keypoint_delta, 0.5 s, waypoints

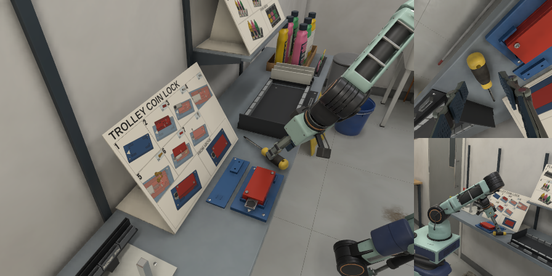R 204 549 647, -26 86 43, -86 -1 -51, 60. Camera 615, -2 61 79, 100 3 0

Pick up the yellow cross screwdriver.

R495540516496500500500501494
